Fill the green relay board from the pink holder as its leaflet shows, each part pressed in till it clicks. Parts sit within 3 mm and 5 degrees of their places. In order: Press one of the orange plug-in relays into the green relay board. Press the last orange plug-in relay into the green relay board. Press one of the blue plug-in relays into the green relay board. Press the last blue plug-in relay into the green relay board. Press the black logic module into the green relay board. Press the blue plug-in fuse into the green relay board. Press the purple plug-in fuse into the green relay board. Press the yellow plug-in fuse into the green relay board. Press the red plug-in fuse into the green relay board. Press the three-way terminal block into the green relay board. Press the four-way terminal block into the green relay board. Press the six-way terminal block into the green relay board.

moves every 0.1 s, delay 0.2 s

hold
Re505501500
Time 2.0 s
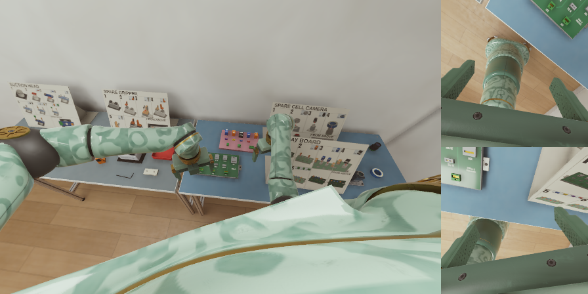C556 R553659342501600500596499529110e543612271 L475641312499600500596501529110e413560286

Re513502499
Re516502499
hold
R500499499
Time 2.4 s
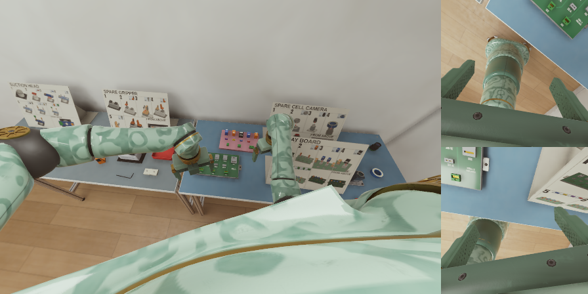C556 R553660342501600500596499529110e546612271 L475641312499600500596501529110e413560286

hold
hold
L500499499
hold
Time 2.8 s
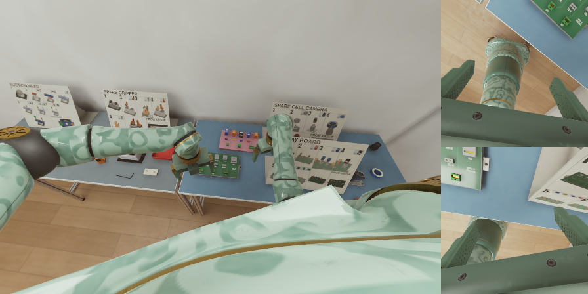C556 R553659342501600500596499529110e548613270 L475641312499600500596501529110e413560286

B502499506
B505497517
B510495531
B514492544
B518490555
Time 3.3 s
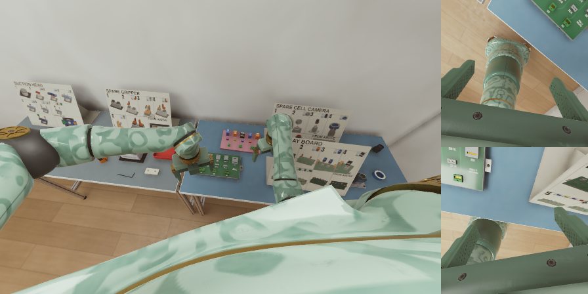C556 R553659342501600500596499529110e547613271 L475641312499600500596501529110e413560286

B521490564
R500500500 B523489570
B524488573
B524488574
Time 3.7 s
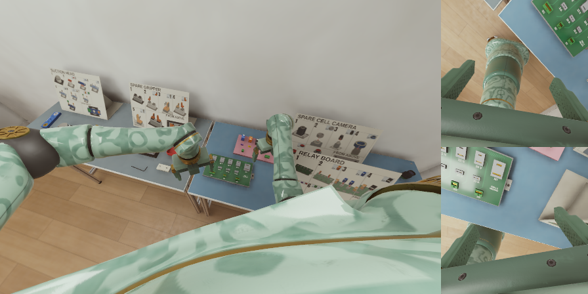C556 R553660342501600500596500529110e547613270 L475641312499600500596501529110e413560286

L500500500 B523489570
B521489564
B518490556
B515492546
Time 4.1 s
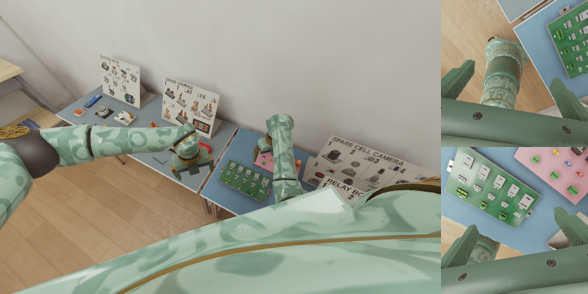C556 R553660342501600499596499529110e547613270 L475641312499600500596501529110e413560285

B511495533
B506497518
hold
hold
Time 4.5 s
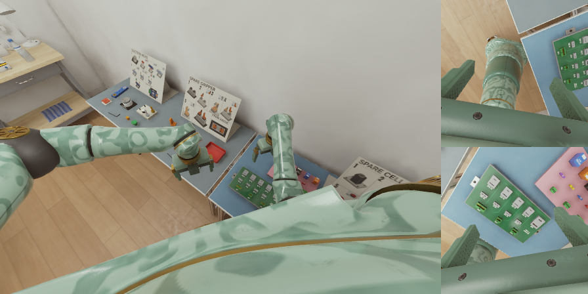C556 R553660342501600499596499529110e547613271 L475641312499600500596501529110e413560285

hold
hold
hold
hold
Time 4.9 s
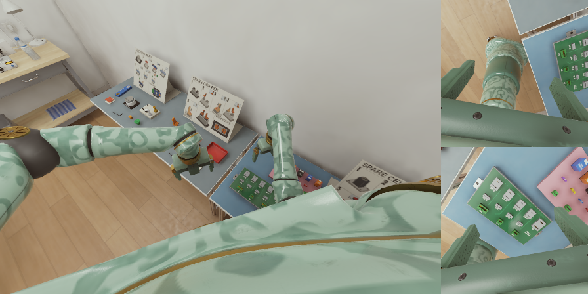C556 R553659342501600500596499529110e547613271 L475641312499600500596501529110e413560286

R499498502501500500500
R497496509503500501500e506499505
R492492519505500502500e513498510
R487488528507499503500e519497515
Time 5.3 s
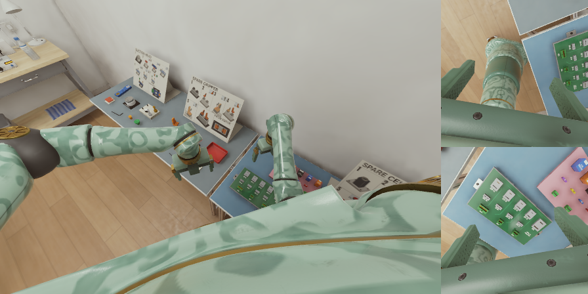C556 R553659342501600500596499529110e548613270 L475641312499600500596501529110e413560285

R484485533509499504500e525496518
R481484534510499505500e531493521
R480485531508500506500e537488524
R483488525505501507500e541484526
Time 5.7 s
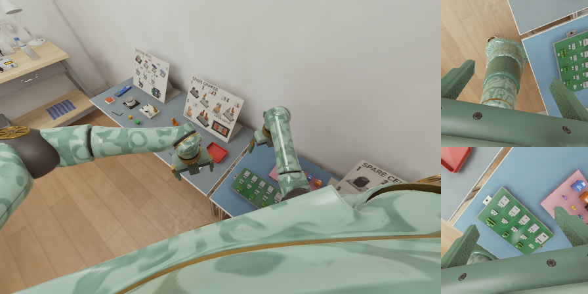C556 R549656352498600508596500530110e555611277 L475641312499600500596501529110e413560286

R490495517502503507500e545479526
R501502509498506506500e548474524
R515508502495510504500e550469522
R530513496492515503500e550466518
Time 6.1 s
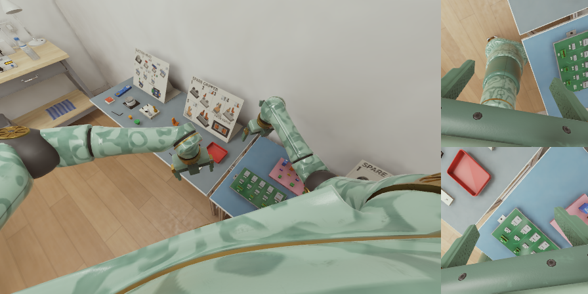C556 R541650365490598519596505528110e572605288 L475641312499600500596501529110e413560286

R546515491490520502500e548463513
R559515487489524500500e546460508
R569512485490527498500e542459504
R574508484492529497500e538461499
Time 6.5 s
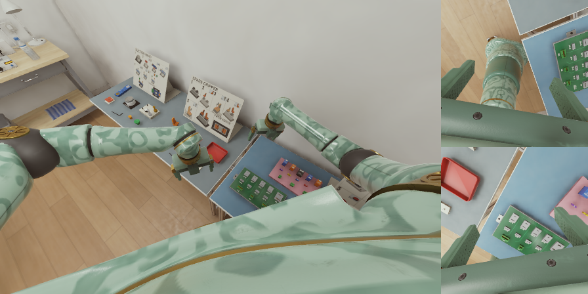C556 R553655365489599511599510506110e593590296 L475641312499600500596501529110e413560286

R574504484493530497500e532464496
R569500485495528497500e526469495
R560497486497524497500e521475495
R547496488498519497500e516480494
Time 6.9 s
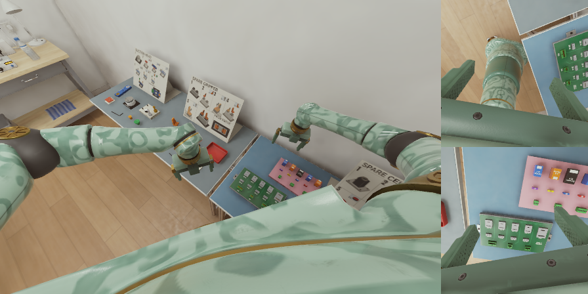C556 R583659358495600502593505463110e609574296 L475641312499600500596501529110e413560286

R533496491499514498500e510487497
R517498495499507499500e505492497
R506499498500502499500
hold
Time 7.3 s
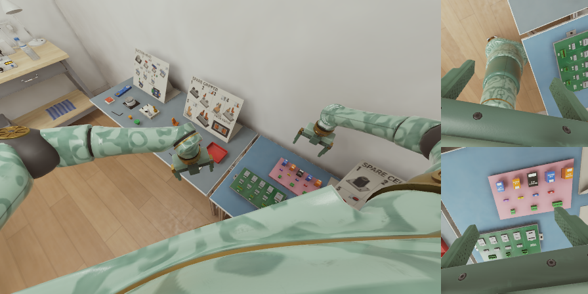C556 R603658354499600500579501438110e616565293 L475641312499600500596501529110e413560286

hold
hold
L500500499
R500504500e499506500 L500504499e501499502
R500510500e499513499 L500510500e502501504
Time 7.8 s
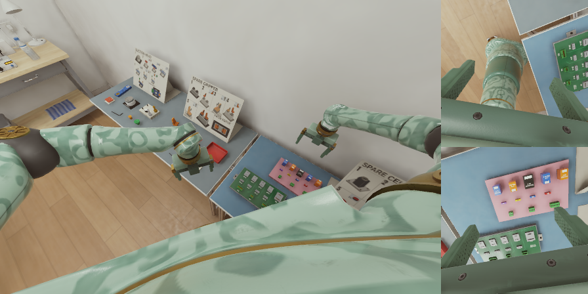C556 R606657353500600500576500435110e617564293 L475641312499600500596501529110e413560286

R499515500e500519498 L500515500e503506504
R499520499e499523499 L500520500e503511504
R500525499e497526500 L500524500e504514503
R501522500e498523500 L500522499e503514502
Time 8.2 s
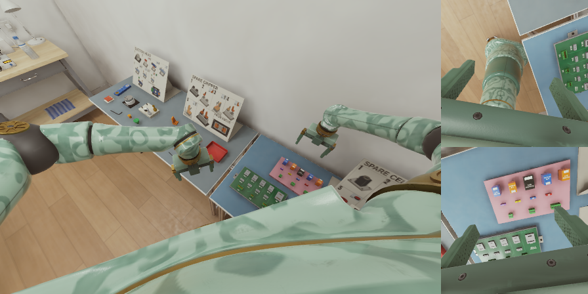C556 R606658353500600500576500435110e617565292 L475641312499600500596501529110e414557287

R500518500500500500500e500520500 L500518499e502514502
R500518500e501520499 L500518499e501515502
R500520499e501522499 L500520499e501516502
R500520499e500522499 L500520500e501517502
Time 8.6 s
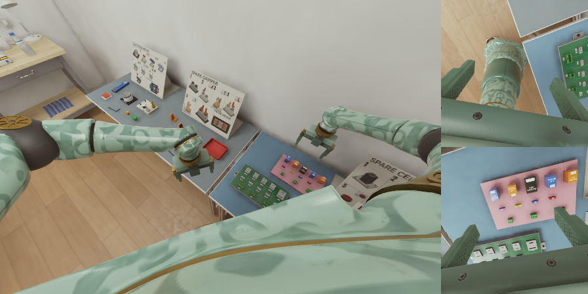C556 R606659353500600500576500435110e616567292 L475643312499600500596501529110e415555288

R500519500e500521499 L500519500e501516502
R499519500e500521500 L500519500e501516502
R499521499e500522500 L500521499e502518502
R500521499e500522499 L500521500e501517502
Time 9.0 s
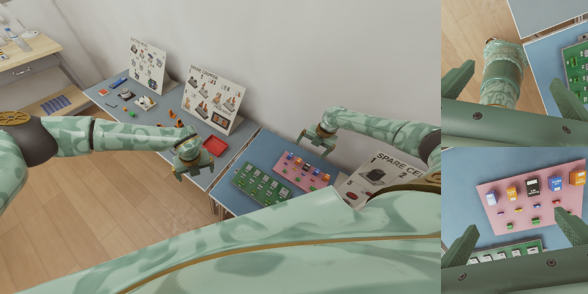C556 R606659353500600500576500435110e616567291 L475643312499600500596501529110e416554288

R500519500e500521499 L500519500e501516502
R500519500e500521500 L500519499e501516502
R500520499e500521500 L500520499e501516502
R500519499e501521499 L500519500e501515502
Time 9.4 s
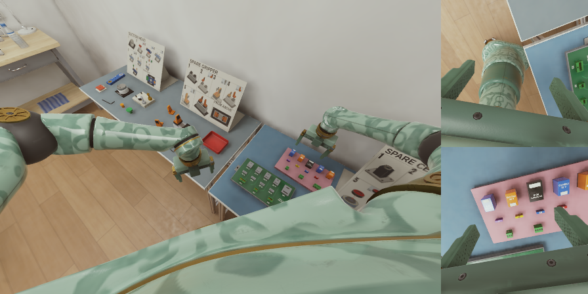C556 R606659352500600500576500435110e616568291 L476643311499600500596501529110e417552289

R499517500e501520499 L500517500e501514503
R500514500e503518499 L500514499e500512503
R500508500e503512499 L500508499e501506503
Re501505499 Le501500502
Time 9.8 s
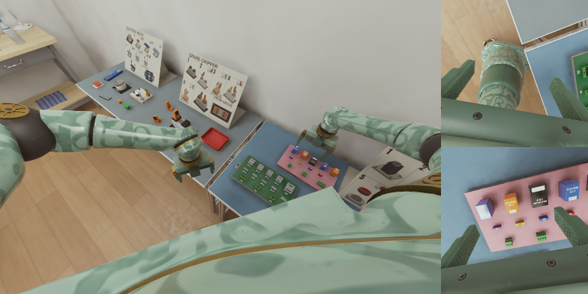C556 R606659352500600500576500435110e617568290 L476642311499600500596501529110e418550289

L500500500
hold
hold
hold
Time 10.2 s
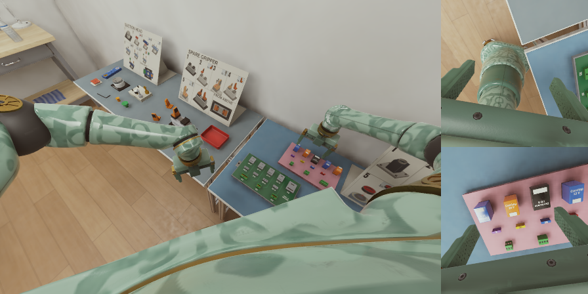C556 R606657351500600500576500435110e618567289 L476640310499600500596501529110e418547290

R501504502500500500460
R502508504500500500460
R503510505501500499460
R503511505501500499461
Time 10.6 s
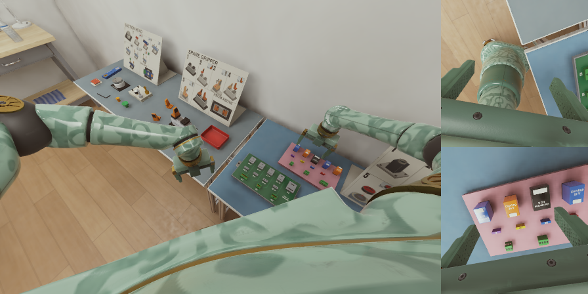C556 R606657351500600500576500435110e617568289 L476641310499600500596501529110e418547290

R501513503
R500515501
R500516500
R500515500
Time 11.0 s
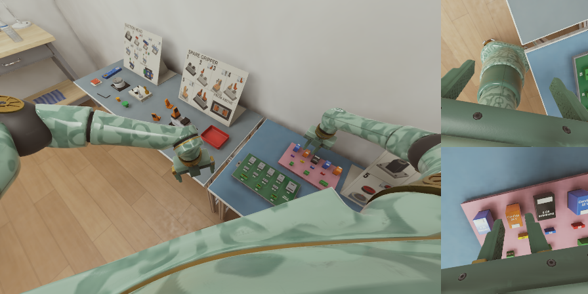C556 R608663354501600500576500435031e614572291 L476641310499600500596501529110e418547290

R500510500
R500505500
hold
hold
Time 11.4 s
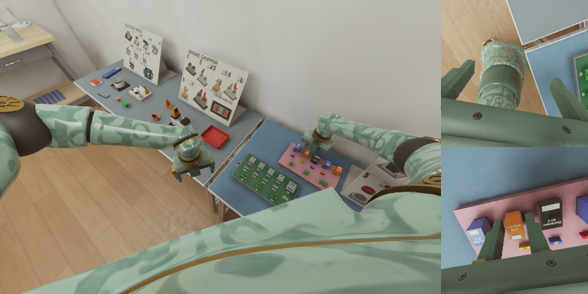C556 R608669354501600500576500435031e610576292 L476641310499600500596501529110e418547290

R500499499500500500469
hold
hold
R500500500
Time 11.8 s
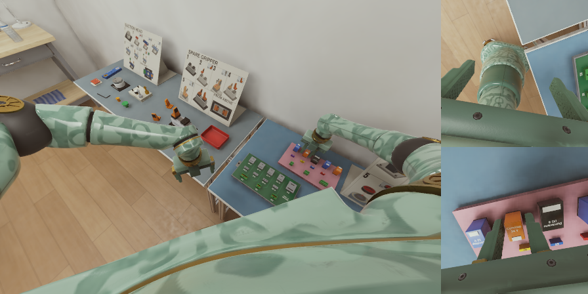C556 R608670354501600501576500435023e610576292 L476641310499600500596501529110e418547290

R500499500
R500493500
R499487499
R495480495
R489477489
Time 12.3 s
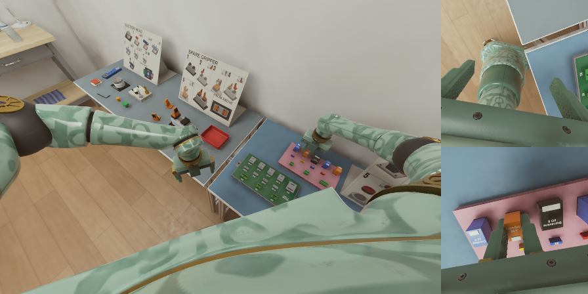C556 R608669354501600501576500435020e610576292 L476641310499600500596501529110e418547290

R478484479
R467493471
R461498466499499501500
R459500464
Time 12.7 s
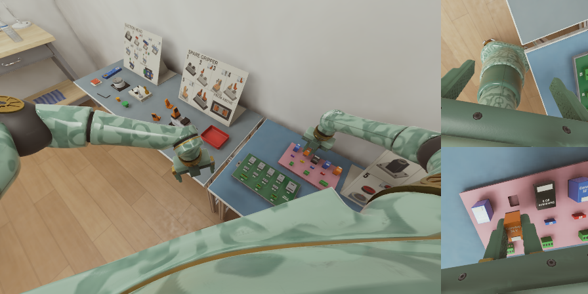C556 R602661349501600501576500435020e617569288 L476641310499600500596501529110e418548290

R459500464499499501500
R459500464
R461501467499499500500
R465501471
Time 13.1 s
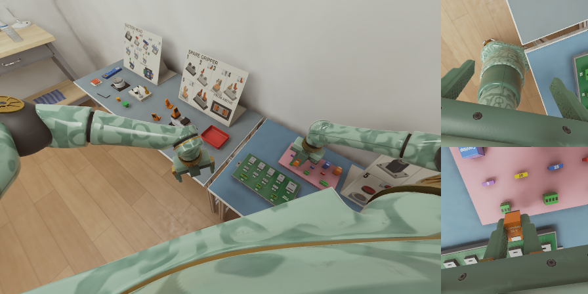C556 R585660335501600501577500436020e620567285 L476641310499600500596501529110e418548290

R475501479500499501500
R485502487
R493502494
R498500498499500500500
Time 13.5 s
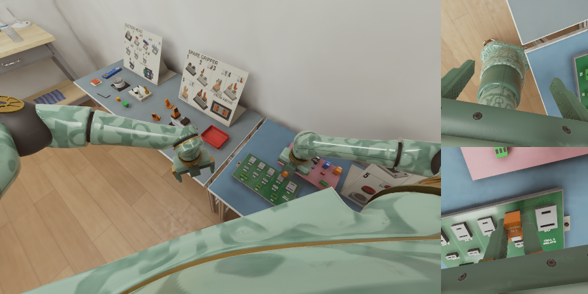C556 R571661323500600501578500437020e619570284 L476641310499600500596501529110e418547290

hold
hold
R500503501501500499500
R500506501
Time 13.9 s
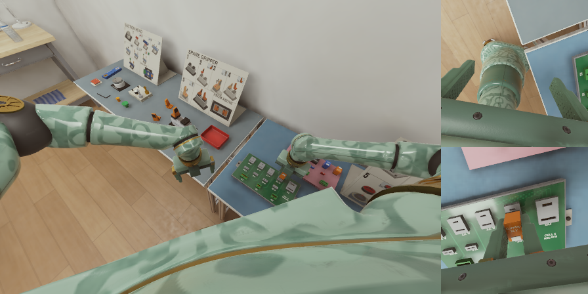C556 R569661321500600500578500437020e619570284 L476641310499600500596501529110e418547290

R500506500501499500500
R500504500
R500504500
R500504500
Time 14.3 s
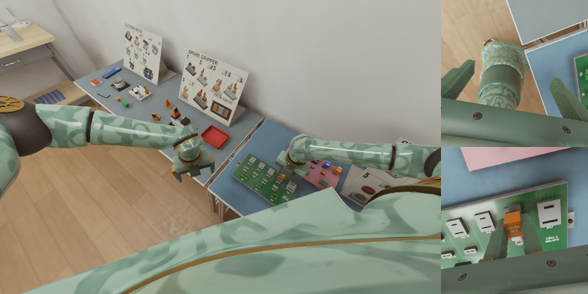C556 R569663322501600501578500438020e618572284 L476641310499600500596501529110e418547290

R501506500
R501508500
R501511500
R501513500
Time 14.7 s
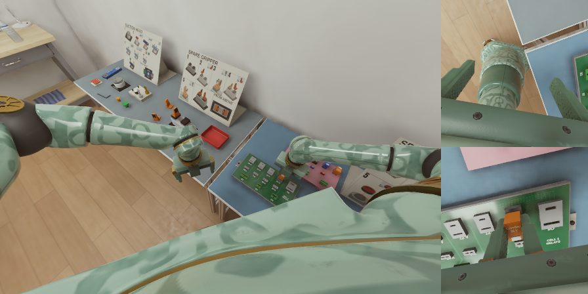C556 R569665322500600501579500438020e618573284 L476641311499600500596501529110e418548290

R501511500
hold
R501504500
R501500500
R501499500
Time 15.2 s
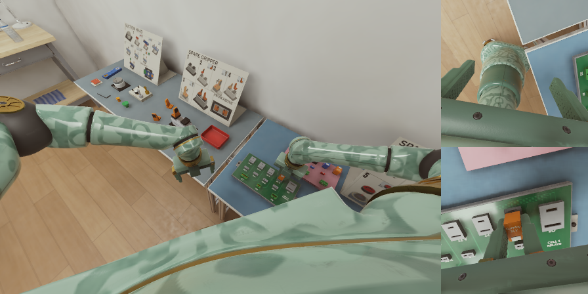C556 R569666322500600501579500438020e617574284 L476641311499600500596501529110e419548290

hold
hold
R501499500500500499511
hold
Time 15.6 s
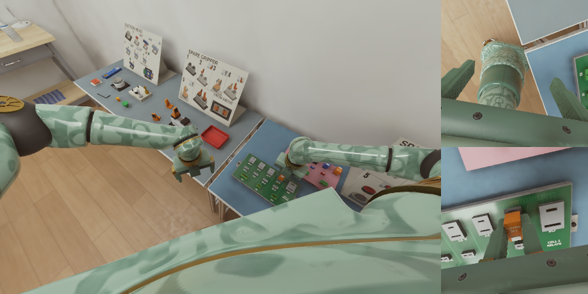C556 R569666322500600501579500438020e617573284 L476641310499600500596501529110e418547290

hold
hold
R499496500
R499490500
